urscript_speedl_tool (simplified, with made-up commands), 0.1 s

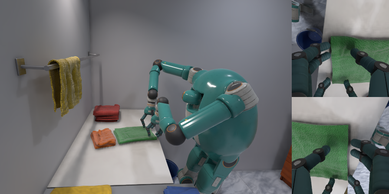R 51 541 1063, -8 99 -15, 95 12 30, 41, tips 0 -29 145, 12 29 147, -12 28 146. L 85 540 945, -16 98 8, -94 -13 -31, 40, tips 0 29 145, 12 -28 147, -12 -28 147. Base. Camera 1356, 2 29 96, 100 -6 0

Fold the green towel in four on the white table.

right: speedl(in_tool([0.001, 0.006, 0.033, 0.00, 0.00, 0.00]), a=5)
right: rq_move(174)
right: set_thumb([0.000, 0.000, 0.000])
right: set_index([0.000, 0.000, 0.000])
right: set_middle([0.000, 0.000, 0.000])
left: speedl(in_tool([0.012, -0.007, 0.042, -0.04, 0.08, 0.01]), a=5)
left: rq_move(175)
left: set_thumb([0.000, 0.000, 0.000])
left: set_index([0.000, 0.000, 0.000])
left: set_middle([0.000, 0.000, 0.000])
set_base([0.000, 0.000, 0.00])
